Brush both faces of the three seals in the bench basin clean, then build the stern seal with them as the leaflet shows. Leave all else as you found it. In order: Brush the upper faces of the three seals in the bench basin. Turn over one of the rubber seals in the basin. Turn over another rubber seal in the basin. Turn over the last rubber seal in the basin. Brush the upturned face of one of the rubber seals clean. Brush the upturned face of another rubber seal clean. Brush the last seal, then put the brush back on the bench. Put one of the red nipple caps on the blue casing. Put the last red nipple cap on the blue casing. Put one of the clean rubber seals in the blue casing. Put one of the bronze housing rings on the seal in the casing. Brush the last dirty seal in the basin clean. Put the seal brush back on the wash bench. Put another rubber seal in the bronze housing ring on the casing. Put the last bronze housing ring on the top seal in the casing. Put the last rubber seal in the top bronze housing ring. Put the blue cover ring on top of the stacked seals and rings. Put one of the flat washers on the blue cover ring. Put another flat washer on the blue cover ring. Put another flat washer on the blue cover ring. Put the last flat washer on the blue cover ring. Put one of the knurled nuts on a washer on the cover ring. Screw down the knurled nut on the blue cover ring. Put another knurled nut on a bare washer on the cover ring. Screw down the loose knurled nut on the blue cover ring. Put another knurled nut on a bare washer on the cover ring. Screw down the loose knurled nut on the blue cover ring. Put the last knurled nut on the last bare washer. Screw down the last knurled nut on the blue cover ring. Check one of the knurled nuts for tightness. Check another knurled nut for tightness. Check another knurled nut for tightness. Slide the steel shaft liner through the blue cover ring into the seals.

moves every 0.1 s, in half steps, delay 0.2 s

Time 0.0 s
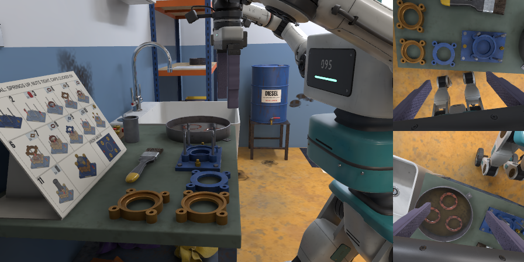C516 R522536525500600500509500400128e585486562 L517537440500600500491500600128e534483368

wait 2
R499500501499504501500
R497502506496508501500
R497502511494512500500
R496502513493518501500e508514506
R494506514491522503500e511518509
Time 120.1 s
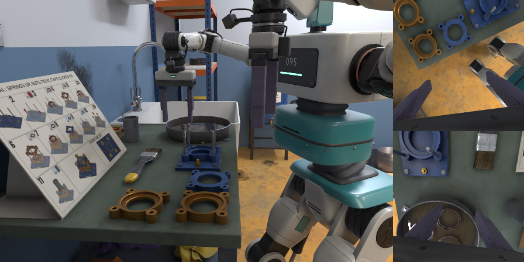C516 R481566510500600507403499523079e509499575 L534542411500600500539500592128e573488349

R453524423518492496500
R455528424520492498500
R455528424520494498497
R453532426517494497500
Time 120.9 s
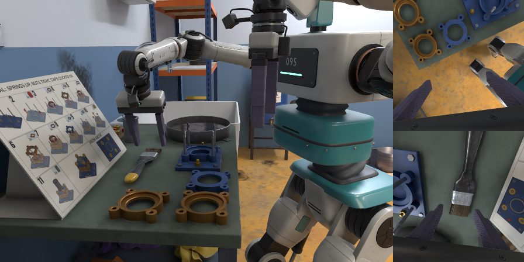C516 R460576475506593537401501513072e493502517 L534542411500600500539500592128e573488349

R497500503500500503500
hold
R500504500
R499528501499500501500
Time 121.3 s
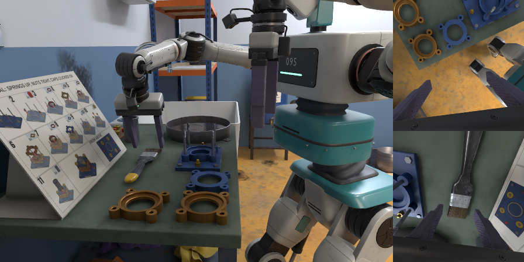C516 R460576475505593538401501512072e493503514 L534542411500600500539500592128e573488349

R497552500
R497542497
R499518499
R500504500
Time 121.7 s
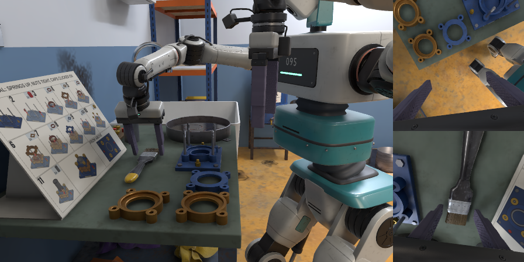C516 R459583475505593537401500512072e493506514 L534542411500600500539500592128e573489348

hold
hold
R500500500500502500460
R500500500500502500460
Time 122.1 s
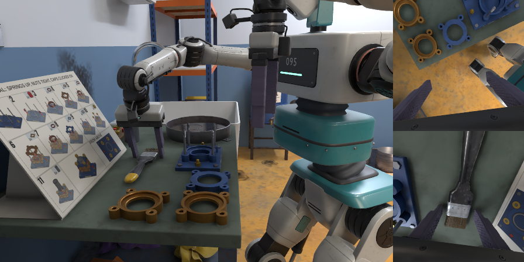C516 R459584475504593537401500512072e492507514 L534542411500600500539500592128e573489348

R500500500500500500460
R500500500500500500460
R500500500500500500460
R500500500500500500490
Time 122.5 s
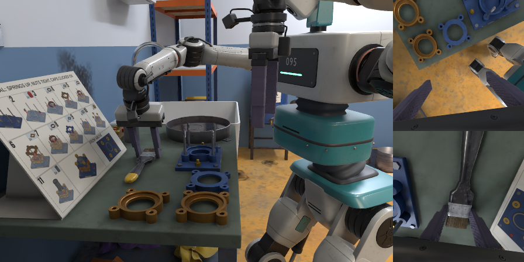C516 R459584475505593537401500513050e492508514 L534542411500600500539500592128e573489348

R500500500500500500490
R500500500500500500490
hold
hold
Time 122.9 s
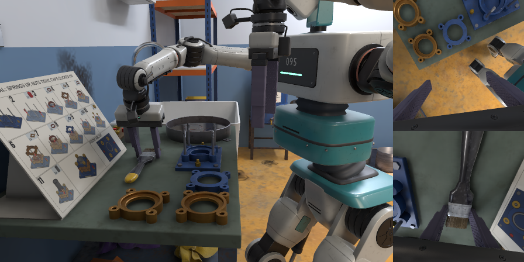C516 R459584475505593537401500513050e492508514 L534542411500600500539500592128e573489348

hold
hold
R501456504e504472507
R505414511499502501500e508446526
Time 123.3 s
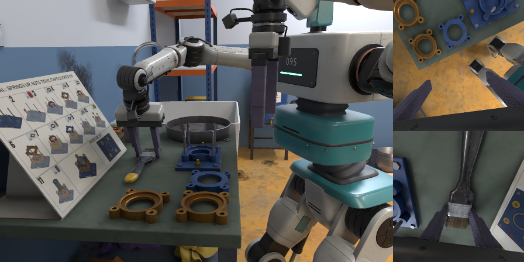C516 R459584475505593537401500513050e492508514 L534542411500600500539500592128e573489348

R511402523491506506500e507438557
R516412537484510507500e508444586
R520428553472512511500
R526446564462510515500
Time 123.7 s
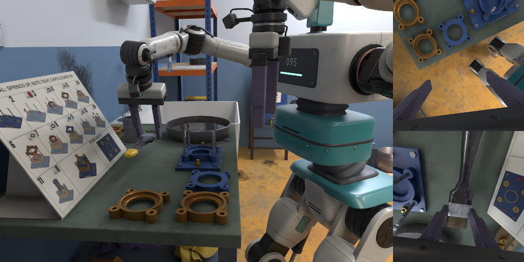C516 R461567478502594533401497516050e494498520 L534542411500600500539500592128e573489348

R529468567452510516500e549490683
R529484567446510516500e572520689
R529496561443508516500e589554681
R526504556442506515500
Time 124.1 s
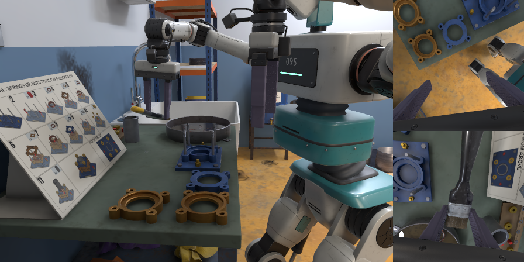C516 R466557492491600502404491525050e500491554 L534542411500600500539500592128e573489348

R525504551442504515500
R525506551442504515500
R525506551442502515500
R526506553438502513500
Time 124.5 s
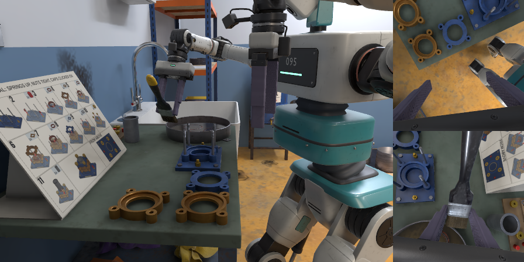C516 R472557504478589459406492533050e524507591 L534542411500600500539500592128e573489348

R526504556430500514500e669592531
R522508554437500516500e639586505
R511530534460502511500
R505548514484500504500
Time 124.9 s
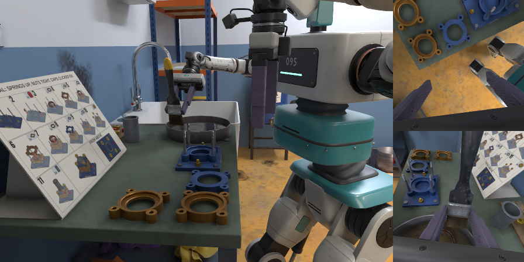C516 R478558516469555423407499536050e560528605 L534542411500600500539500592128e573489348

R503548503496500501500
R501538501
R501520501
hold
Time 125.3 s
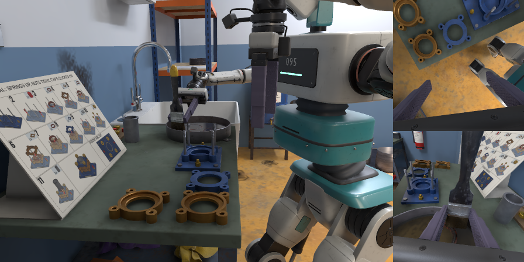C516 R479568519467543416407500537050e571536604 L534542411500600500539500592128e573489348

hold
R526502492500500492500
R553502480499500487500
R575502472500498497500e561510491
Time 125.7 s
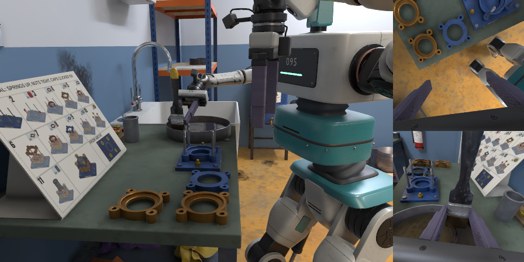C516 R480568519467543416407501537050e572536604 L534542411500600500539500592128e573489348

R577502470504498507500e571516484
R523502492507498513500
R457502516507496513500
R420502530501498501500
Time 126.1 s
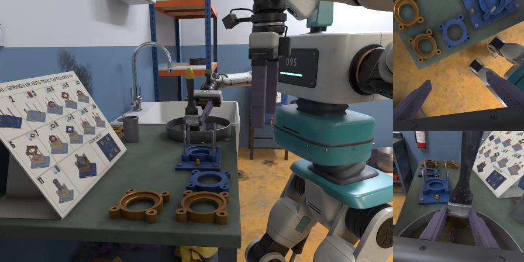C516 R494569514466544417407499537050e584538602 L534542411500600500539500592128e573489349

R422504531496502490500
R479502510495502486500
R541500485497502486500e528504498
R580502470501502499500
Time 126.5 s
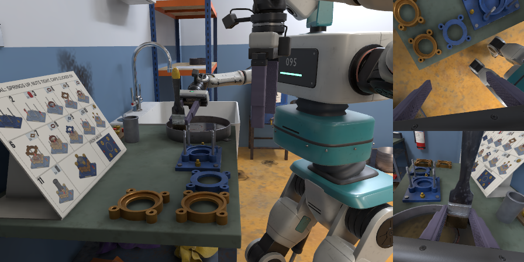C516 R480569519468543415407501536050e572536603 L534542411500600500539500592128e573489349

R578502472504500510500
R521502493507498513500
R456500515505496511500
R420502530501498501500
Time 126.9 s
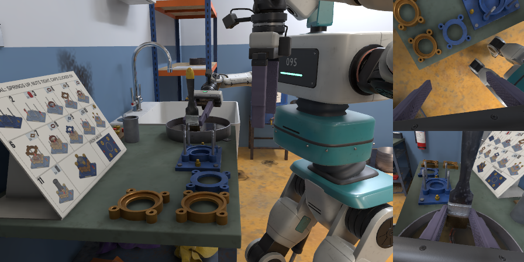C516 R493568514466543416407500538050e584538601 L534542411500600500539500592128e573489349

R423504530497502491500e429492510
R480502508495502486500e472498502
R541502485496502487500e527504496
R578502472501502499500e568508490
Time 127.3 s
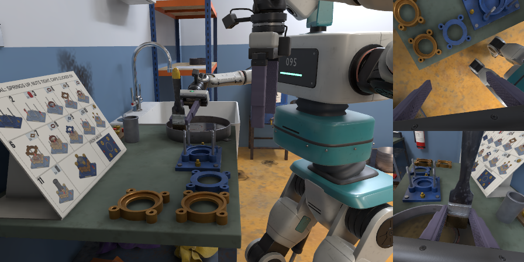C516 R480568519468543416407501536050e572537603 L534542411500600500539500592128e573489349

R580502470506500509500e574508484
R523502492507498513500
R457500516505498511500
R420502530500498500500
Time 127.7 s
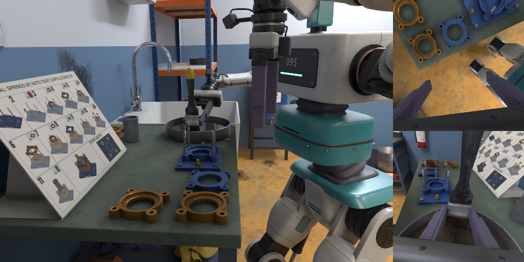C516 R494568514466544417407499537050e584538601 L534542411500600500539500592128e573489349

R423504530496500490500
R480502508496502487500
R541500485496504487500e528506495
R580502470500502497500e570514488
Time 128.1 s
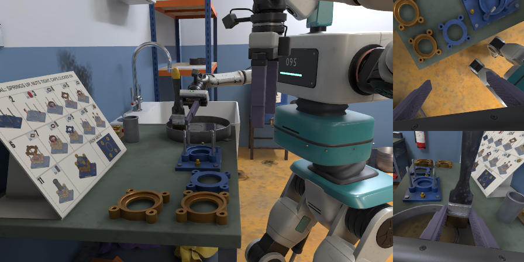C516 R480568519468543416407501536050e572536603 L534542411500600500539500592128e573489349

R577502470506498509500e577510487
R520502492507498513500
R457500516504498513500
R422502531500498503500
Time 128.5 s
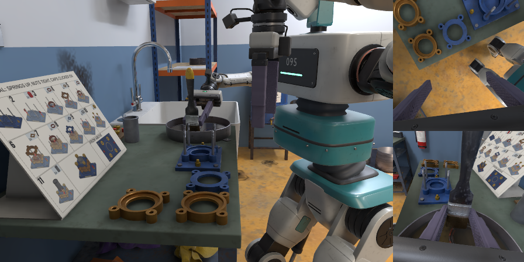C516 R494569514466544417407499537050e584538601 L534542411500600500539500592128e573489349

R423504530496500490500
R479502507496502484500
R541502485499504487500e530504496
R580502470501502499500e570514488
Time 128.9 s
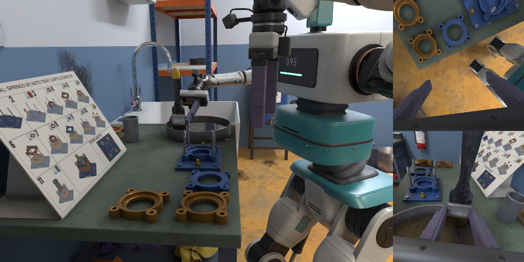C516 R480568519468543415407502536050e572537603 L534542411500600500539500592128e573489348

R580502470504498507500e575510486
R521502493507498513500
R457500516504498513500
R422502528500498503500
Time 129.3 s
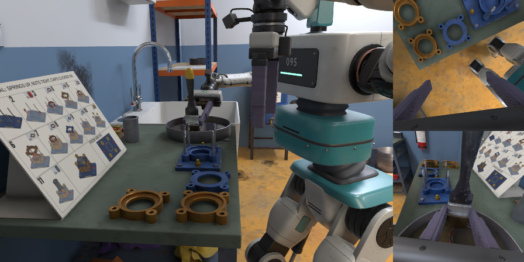C516 R494569514466544417407499537050e584538601 L534542411500600500539500592128e573489348

R423504530497500491500
R480502508496502484500e472492505
R543502484497504486500e527502496
R580502470501502499500e567510488
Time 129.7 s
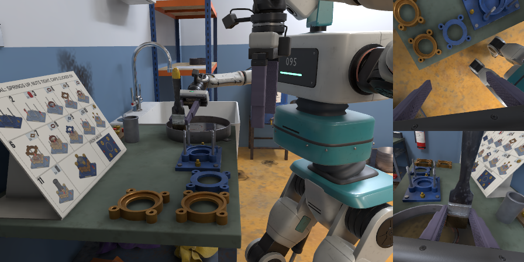C516 R480568519468543415407501536050e572537603 L534542411500600500539500592128e573489348

R578502472506498509500e578512486
R523502495507498513500
R460500522504498513500
R419502540499498501500
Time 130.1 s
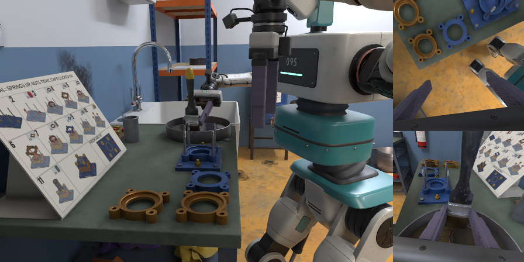C516 R493568514467544417407500537050e584539601 L534542411500600500539500592128e573489348

R417504541496500490500
R481500515496502484500
R554500490497504486500e544506494
R597502473500502497500e592518483
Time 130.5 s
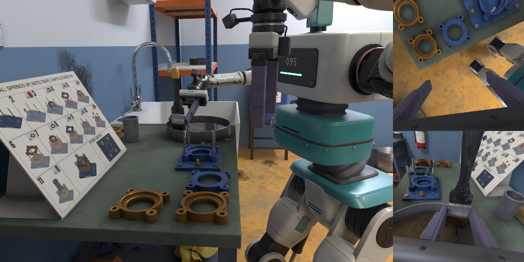C516 R479568521468543415407501536050e572538603 L534542411500600500539500592128e573489348

R594504473504498510500e597516476
R524500493507498516500e537508489
R452500519505498511500e463504508
R409502535501498501500
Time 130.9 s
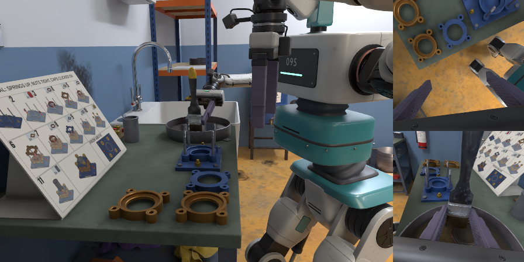C516 R495569517466544416407501537050e588540600 L534542411500600500539500592128e573489348

R409504535497500491500
R477500508495502486500
R551500481497504486500
R594502465500502497500e587516483
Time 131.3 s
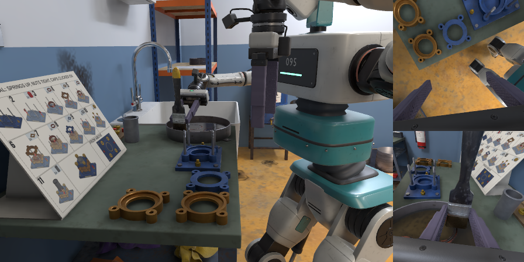C516 R480568523469543415406501535050e574539603 L534542411500600500539500592128e573489349

R593504466504500510500
R524500491505498514500
R453500520505496511500
R410502537501498501500
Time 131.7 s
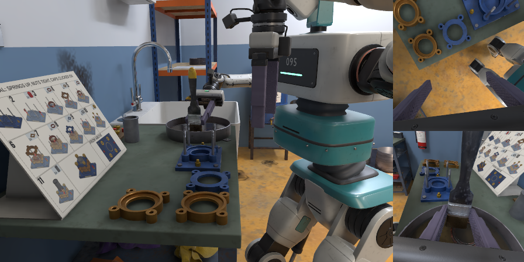C516 R496568517466544417407499538050e588540600 L534542411500600500539500592128e573489348

R413504537497502491500e415488515
R479500510495502486500e472496505
R551502484497504486500e538504494
R594502468500502497500e587510483
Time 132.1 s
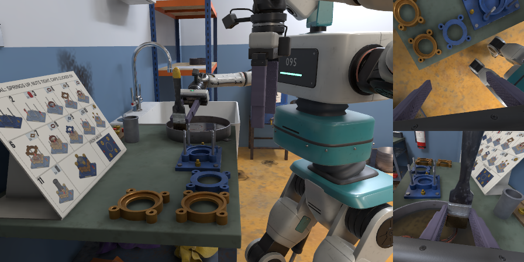C516 R481568523468543416406500535050e574539603 L534542411500600500539500592128e573489348

R594504465503498509500e594512476
R524500491505498514500e537510489
R452500519507498513500e460504508
R409502535501498501500e415492521
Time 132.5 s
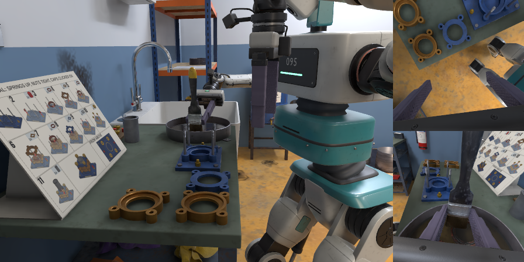C516 R496568517466543416407499537050e589541599 L534542411500600500539500592128e573489348

R412504535499500490500e411482520
R479500510496502484500
R551502481496504487500
R593502463499502499500
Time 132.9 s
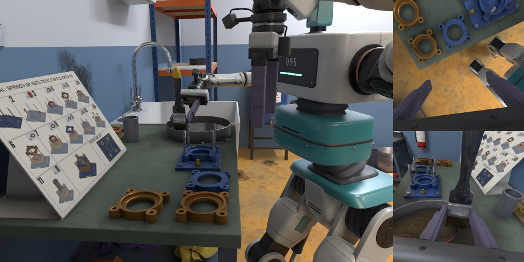C516 R480568524469544416406501535050e574540602 L534542411500600500539500592128e573489348

R593504463504498507500e592514478
R524500491507498513500
R454500519507498513500
R417502532500498503500
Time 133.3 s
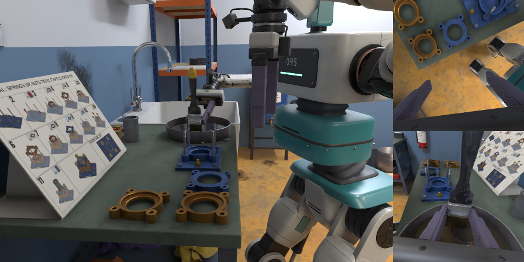C516 R496568518466544417407499537050e588541599 L534542411500600500539500592128e573489348

R417504532497502491500
R450500518
R483502505501502499500e487502501
hold
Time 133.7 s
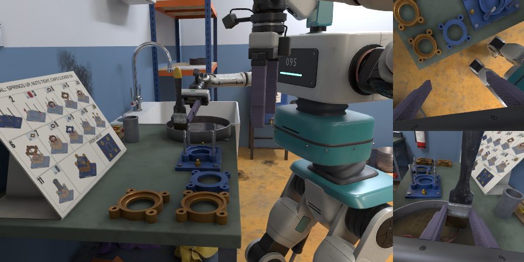C516 R480568524468543416407500536050e575539602 L534542411500600500539500592128e573489349

hold
R511500520
R523500533501500499500
R545500512497500491500
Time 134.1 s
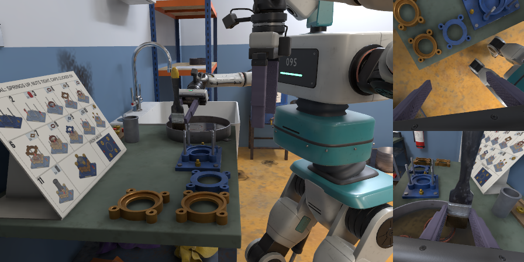C516 R480568524467544416407500536050e573540602 L534542411500600500539500592128e573489349

R565502484495500489500
R584502469500500497500e580512479
R585504468504498507500
R521502490505498514500
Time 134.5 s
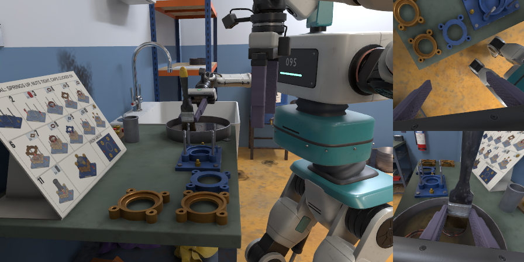C516 R491568525468543416407504537050e583541601 L534542411500600500539500592128e573489349

R452502519505498514500
R407504537501498501500
R409504538499500490500e405488525
R476502512496502484500
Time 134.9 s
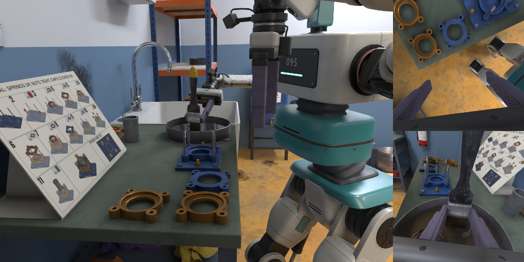C516 R494568524466543417407496536050e590543598 L534542411500600500539500592128e573489349

R548502484497504486500
R594502468500502497500
R594504468504498507500
R524502491505498514500e534488492
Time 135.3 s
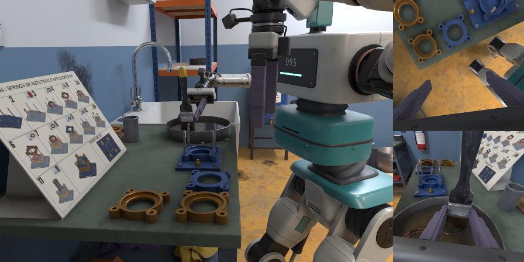C516 R491568526468544416407504537050e583541601 L534542411500600500539500592128e573489349

R450502518505498514500
R409502535501498501500
R409504535499500490500
R476502507497502486500
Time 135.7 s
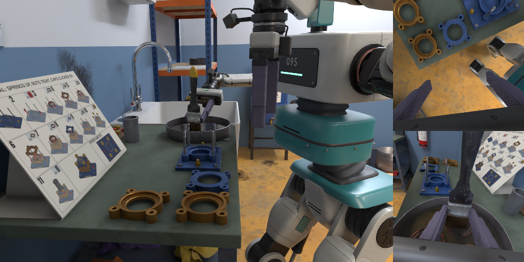C516 R491568526466543416407496536050e590540599 L534542411500600500539500592128e573488348

R550502482496504487500e543502492
R594502465500502497500e591516476
R591504465504498507500
R523502489505498514500
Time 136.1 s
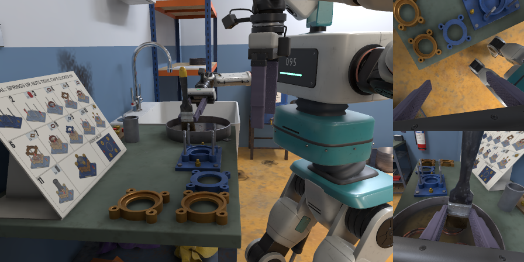C516 R491568527468543416407504537050e583538602 L534542411500600500539500592128e573489349

R452502519505498511500
R407502537501498501500
R409504535497500491500
R477502508496502487500e469494508
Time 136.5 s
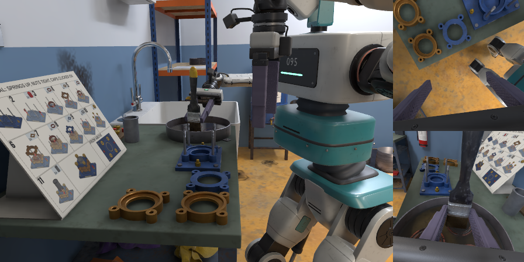C516 R492568526466543416407496536050e590540599 L534542411500600500539500592128e573489348

R550502482497504486500e540502492
R593502466500502497500e587510477
R591504465504498507500e597512471
R524502493505498514500
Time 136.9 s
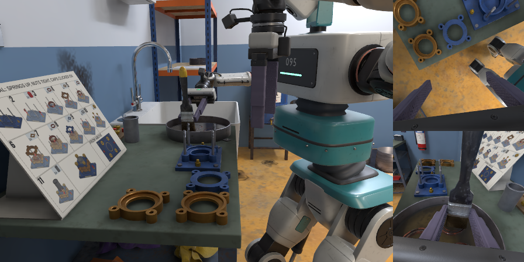C516 R491568526468544416407504537050e583539601 L534542411500600500539500592128e573489349

R454502525505498511500
R412502544501498501500
R412504544499500490500
R479502515497502486500e472494508
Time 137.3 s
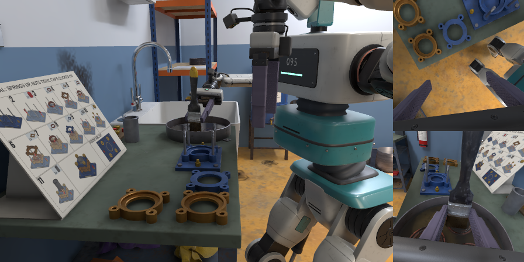C516 R492568527466543416407496536050e591541599 L534542411500600500539500592128e573489348

R551502490499504487500
R591502476500502497500
R585504476504500507500
R524504496507498513500
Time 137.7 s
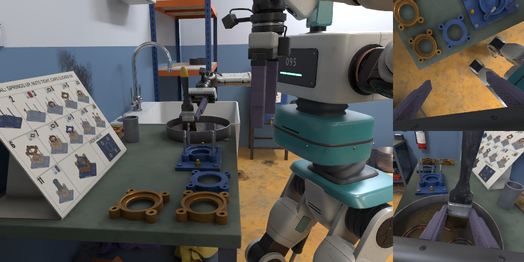C516 R492568529468544416407504537050e584540601 L534542411500600500539500592128e573489349

R460502516505496511500e469512508
R422502531501498501500
R420504533497502491500
R477504508497502486500
